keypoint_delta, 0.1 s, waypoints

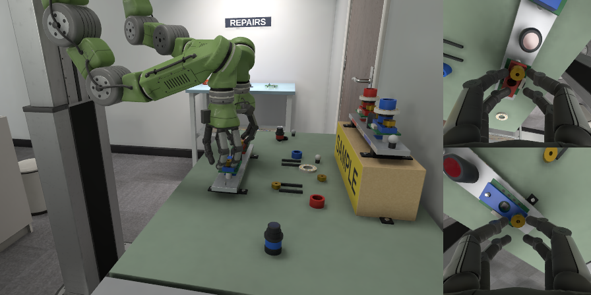R -4 282 719, -1 100 -1, 49 0 -87, 28, tips 18 -21 146, 18 23 147, -18 18 146, -18 -19 146. L 48 282 909, -1 99 13, -99 0 -12, 29, tips 19 23 147, 18 -22 147, -18 -19 145, -18 19 145. Base. Camera 366, -1 33 95, 100 2 0

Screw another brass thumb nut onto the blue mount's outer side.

R500500500497500502505500496t500500500i500500500m500504500r500497500 L500500500495500498503500502t499500500i500500500m500497501r500503501 B500500500
